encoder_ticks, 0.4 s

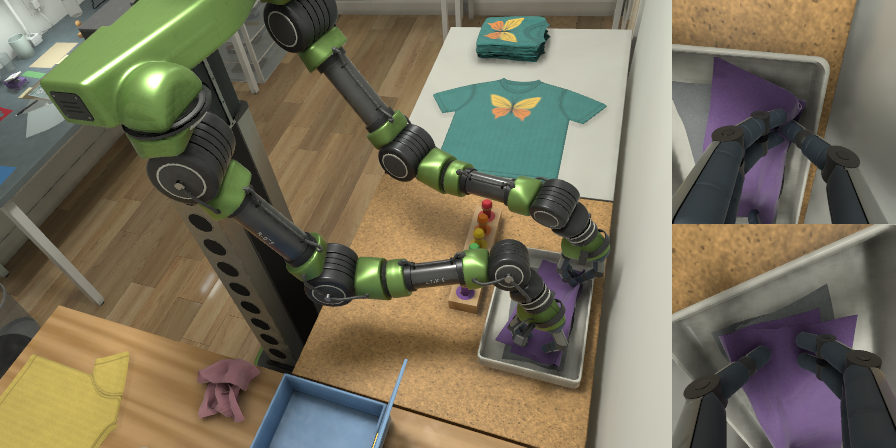R joints -14 20 81 -20 -67 -148, 643 -118 29, -1 0 -100, -96 28 1, 25, tips 0 -22 145, 12 20 147, -12 20 146. L joints -17 32 65 -12 -60 -162, 701 54 43, -2 1 -100, 100 -2 -2, 0, tips 0 7 147, 12 -6 148, -12 -6 148. Torso joints 579. Camera 664 -714 1096, -39 56 -73, 91 37 -20
1889,2281,2970,1818,1281,364,25,0,-22,145,12,20,147,-12,20,146,1856,2414,2789,1913,1368,208,0,0,7,147,12,-6,148,-12,-6,148,579

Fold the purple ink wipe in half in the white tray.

1888,2281,2966,1816,1284,367,25,0,-22,145,12,20,147,-12,20,146,1856,2414,2789,1913,1368,208,0,0,-8,140,12,7,142,-12,5,143,579
